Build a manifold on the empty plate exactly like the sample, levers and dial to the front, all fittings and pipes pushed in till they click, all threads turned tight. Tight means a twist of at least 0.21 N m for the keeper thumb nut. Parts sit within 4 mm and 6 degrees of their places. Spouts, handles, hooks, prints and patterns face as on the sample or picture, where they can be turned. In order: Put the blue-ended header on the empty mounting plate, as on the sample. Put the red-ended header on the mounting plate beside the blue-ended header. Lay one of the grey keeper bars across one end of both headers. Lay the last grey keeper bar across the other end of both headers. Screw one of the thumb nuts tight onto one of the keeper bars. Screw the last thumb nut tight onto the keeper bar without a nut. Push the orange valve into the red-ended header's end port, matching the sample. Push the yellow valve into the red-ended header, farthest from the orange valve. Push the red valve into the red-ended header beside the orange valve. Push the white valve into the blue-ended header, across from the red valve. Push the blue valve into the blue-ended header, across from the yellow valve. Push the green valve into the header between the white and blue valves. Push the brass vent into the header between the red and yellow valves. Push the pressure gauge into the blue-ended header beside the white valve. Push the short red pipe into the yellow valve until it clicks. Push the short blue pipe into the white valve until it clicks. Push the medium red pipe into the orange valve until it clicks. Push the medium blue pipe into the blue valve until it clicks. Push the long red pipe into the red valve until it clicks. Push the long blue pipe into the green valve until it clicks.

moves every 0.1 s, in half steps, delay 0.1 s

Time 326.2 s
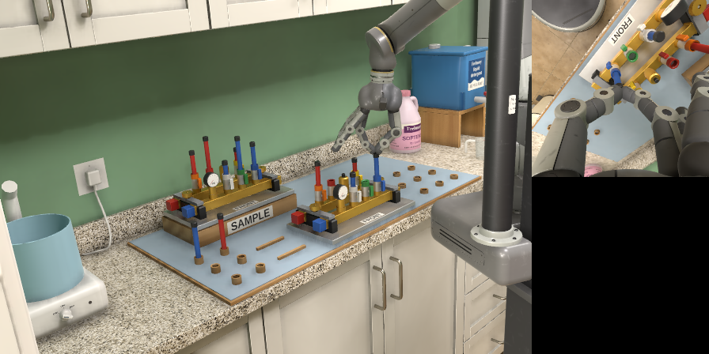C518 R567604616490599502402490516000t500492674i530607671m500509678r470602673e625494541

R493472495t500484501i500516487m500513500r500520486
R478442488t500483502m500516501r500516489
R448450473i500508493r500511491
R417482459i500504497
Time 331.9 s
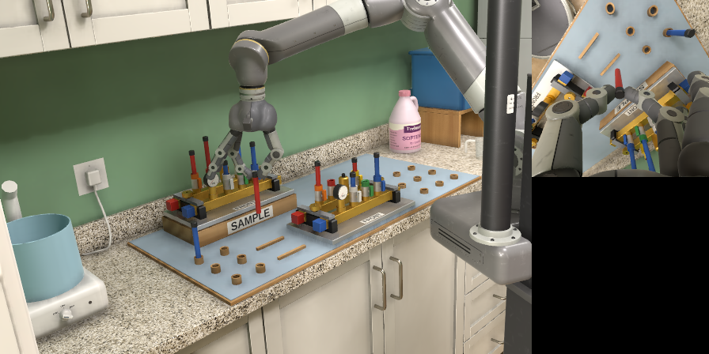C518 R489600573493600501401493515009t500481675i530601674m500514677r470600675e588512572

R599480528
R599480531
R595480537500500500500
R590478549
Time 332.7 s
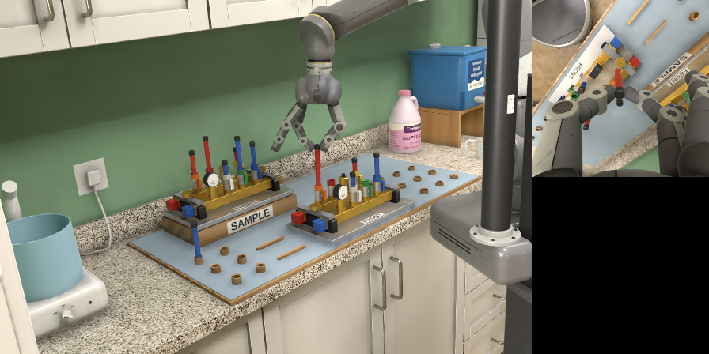C518 R526592591492600501402492515009t500481675i530599675m500514677r470599675e619496553

R536484594
R526506583
R515528564
R506534535
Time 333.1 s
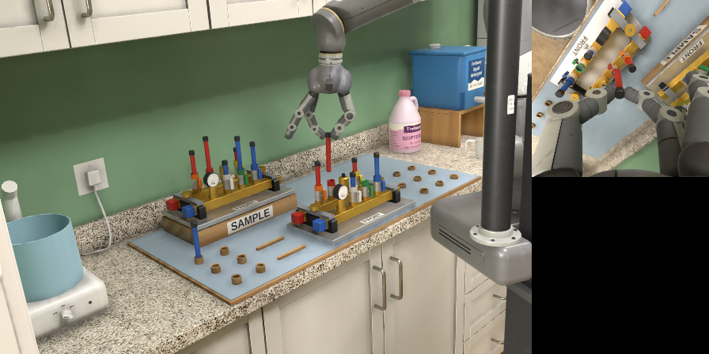C518 R536591612491600501402491516009t500481675i530599675m500514677r470599675e623497559

R501526511
R502514499
hold
hold
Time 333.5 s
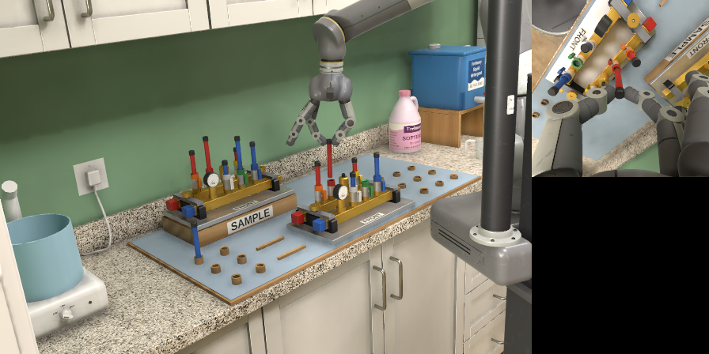C518 R536595615492600501402492516009t500481675i530599675m500514677r470599675e622499564

hold
R497508499501500497500
R496514500502500495500
R498518501
R500516500
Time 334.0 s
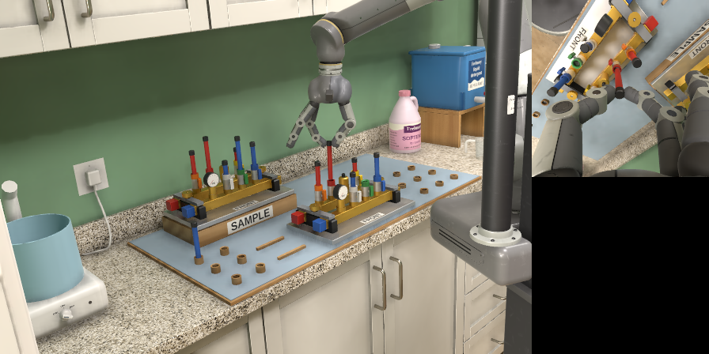C518 R536597615494600502402493516009t500481675i530599675m500514677r470599675e622500565

R502516499
R500516500
R500510500
hold
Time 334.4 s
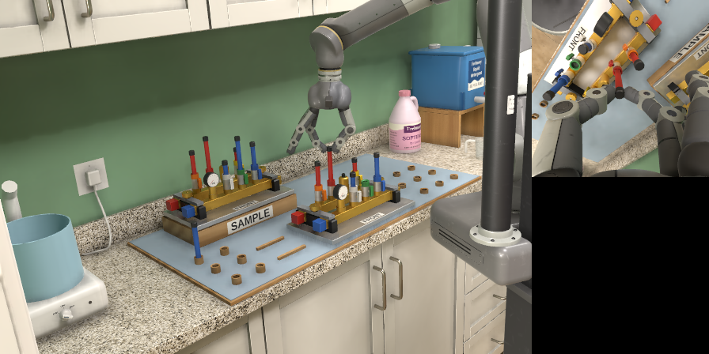C518 R536601615494600502402494516009t500482675i530599675m500514677r470599675e621500567

R500504500
hold
Rt500513495i500499500m500480491r500499500
R502504499500498500500t500504499m500493498
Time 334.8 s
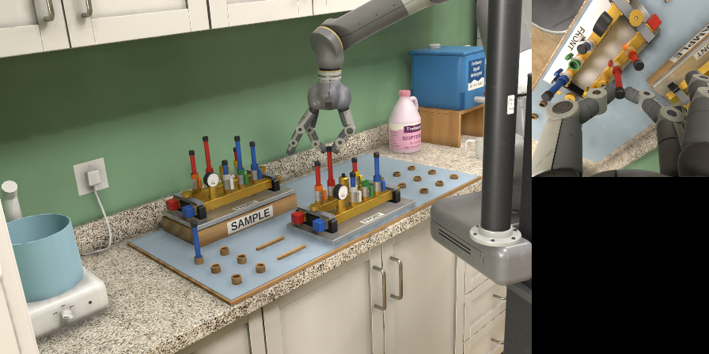C518 R535601615494600502402494516009t500482675i530599675m500514677r470599675e621500567

Rt500499500i500501500m500501500r500501500
R500504500t500498500i500501500m500502500r500501500
R500502500t500497500m500502500
R500488500
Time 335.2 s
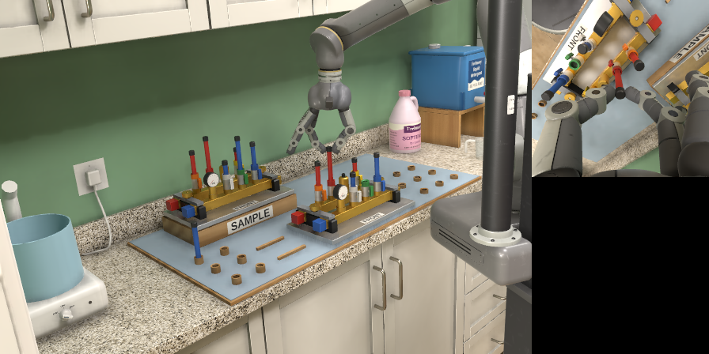C518 R536601615494600502401494515013t500480675i530600675m500517678r470599675e621500567

R502474499t500498500
R502470499500502504500t500499500i500506497m500502500r500506497
R500472500499500507500i500514491m500503500r500514491
R500484500i500518488r500519488
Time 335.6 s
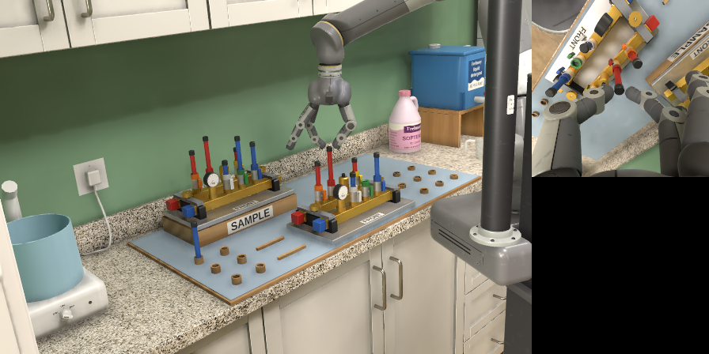C518 R536597615493600502402492516017t500478675i530601674m500518678r470600675e622499564

Rt500499500i500516488r500517488
Ri500512490r500512490
R500500500i500508494r500507494
Rt500503500i500505496m500497500r500504496
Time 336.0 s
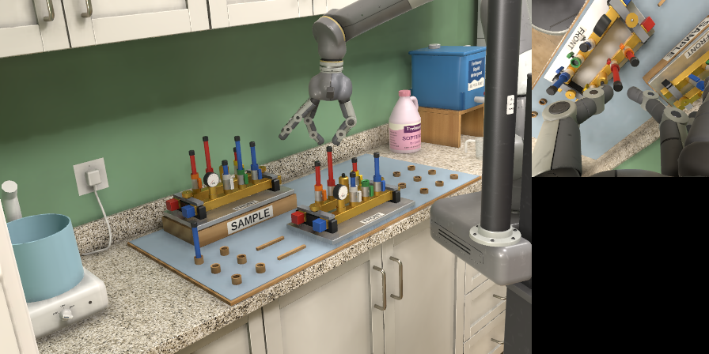C518 R535595615491600502402491515020t500478675i530618663m500520678r470619662e622499563

Rm500496500
Rt500504500m500496500
Rt500504500m500496500
Rm500496500
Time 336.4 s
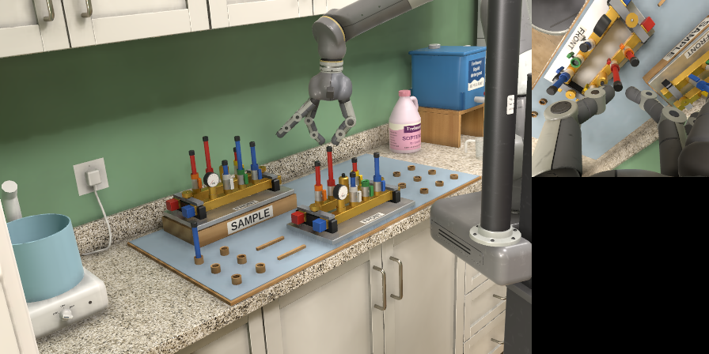C518 R535595615491600502402491515015t500479675i530625657m500518678r470621661e622499563

Rt500504500m500496500
Rm500496500
R502504499t500504500m500496500
R502510499m500496500
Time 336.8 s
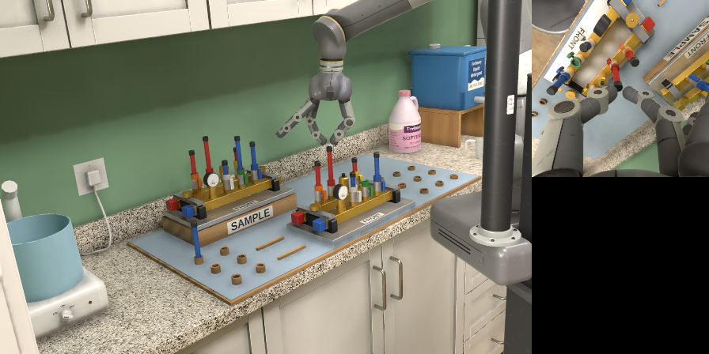C518 R535595615491600502402491515007t500483675i530625657m500513678r470621661e622499563

R500516500t500504500m500496500
R500518500m500496500
R502520499t500504500
R502526499
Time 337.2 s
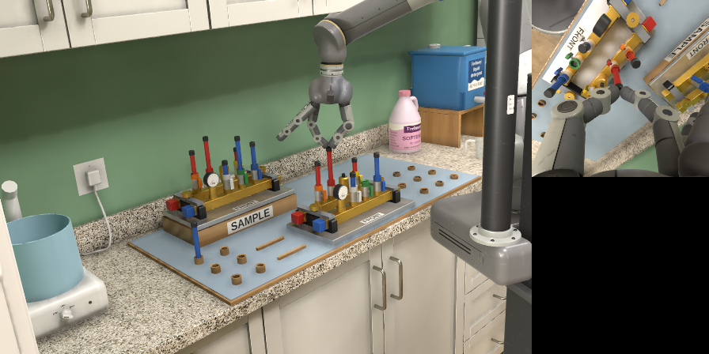C518 R535597615491600502402491515000t500487675i530625657m500509678r470621661e622499564

R502532499t500504498m500493497r500504497
R503534501t500515492i500497503m500474487r500501499
Rt500526486i500493506m500459475r500496503
R502532499t500529483i500492506m500455470r500492506
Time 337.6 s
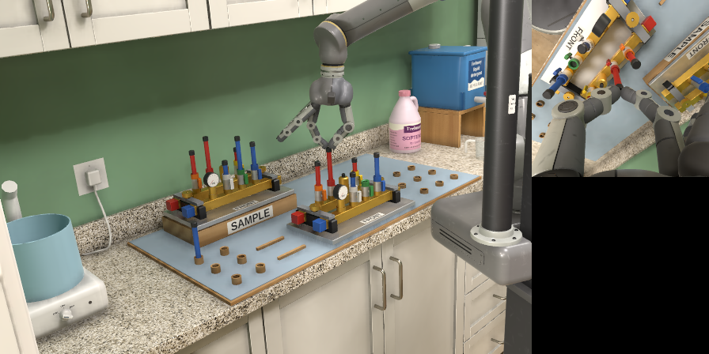C518 R535598614490599503402490515000t500488675i530624657m500510677r470622659e622499564

Rt500528484i500492506r500492506
Ri500492506r500492506
R503530501t500525486i500493505m500456471r500493504
R503518501t500516492i500499501m500468482r500499500
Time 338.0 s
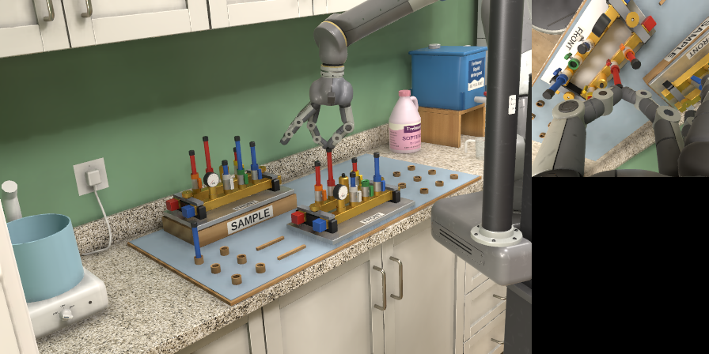C518 R535598614490599503402490515000t500491673i530615665m500509676r470614665e622499564

R502502499t500497500i500508494m500493496r500509493
R493470495497502499500t500484502i500513490m500513501r500513491
R479442486t500483503i500511491m500515502r500510492
R452456466500502500500r500507495
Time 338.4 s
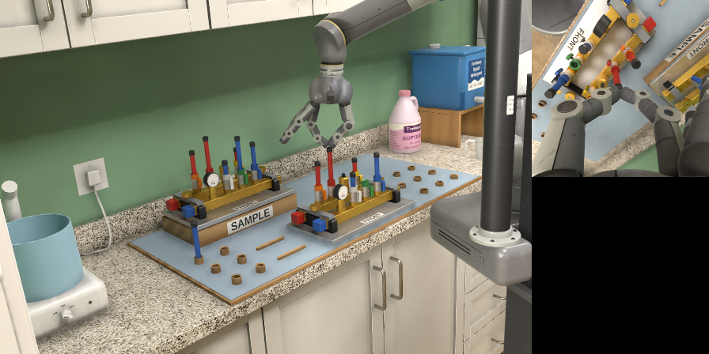C518 R536597614491600502402491516000t500489673i530616664m500508676r470615664e622499563

R425492449499504498500
R410516442499506498500i500502498e456520542
R409522441
R411522440500504500500m500501500
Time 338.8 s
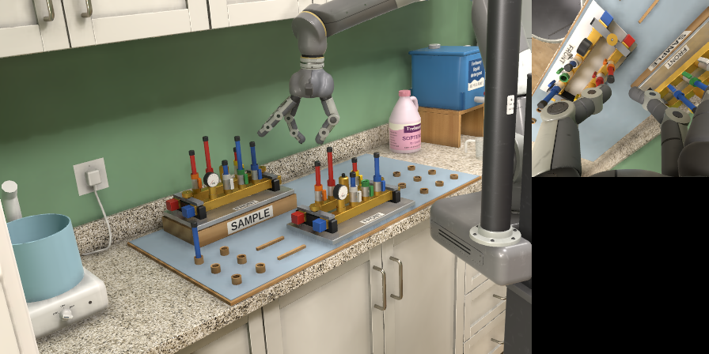C518 R521591605492600501402492519025t500474676i530623659m500523678r470624658e616501567

R411524440500506500500
R409524441500506500500
R410522442500504500500
R412522441501504502500
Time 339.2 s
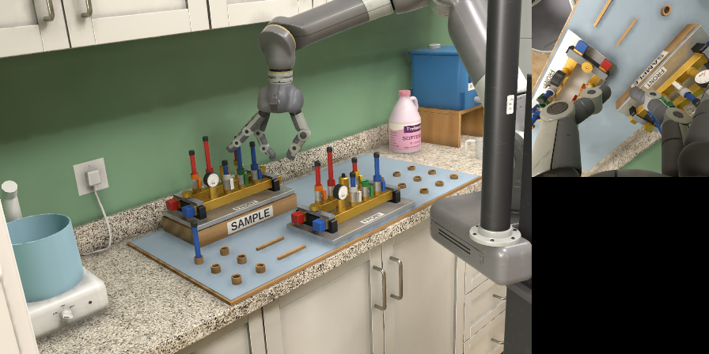C518 R501596592493600501403493523027t500474676i530623659m500524678r470625657e601507573

R412524441501504502500
R412522441500504500500
R412522441500506500500e418550492
R412524441500506500500e419554485
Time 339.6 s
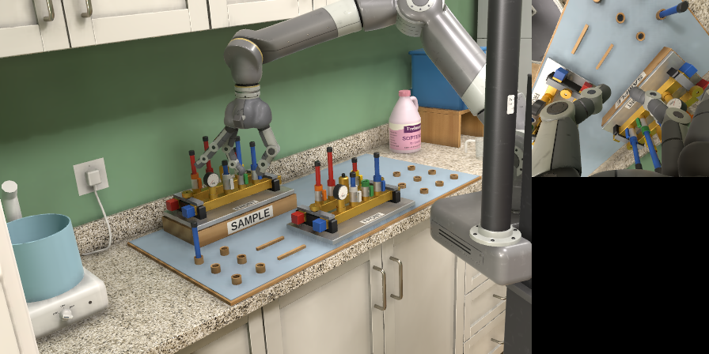C518 R484600580494600501404494526027t500474676i530623659m500524678r470625657e583516573

R412524441501504502500e418556475
R412522441501504502500e418558466
R415524442500504500500
R426536452500504500500
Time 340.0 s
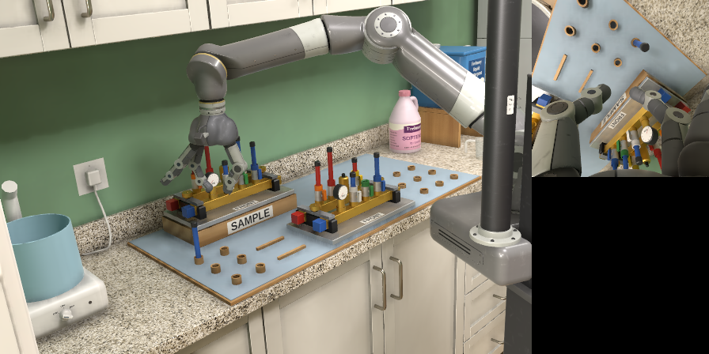C518 R464606567495600502405495530027t500474676i530623659m500524678r470625657e564529568

R443546462
R467542479
R487530493
R498514501
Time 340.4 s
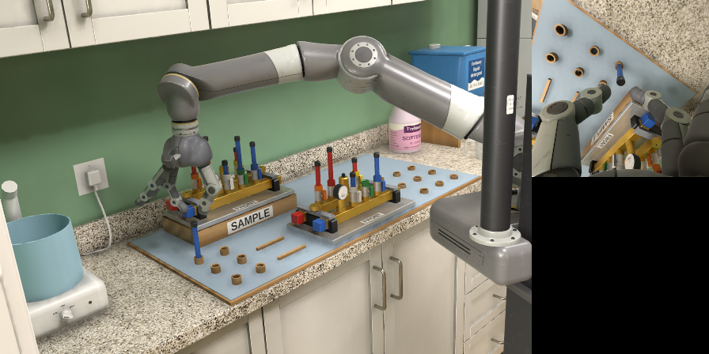C518 R449615557496600502405496532027t500474676i530623659m500524678r470625657e550542560

R501504502499502503500
hold
R501500502500500500500
hold
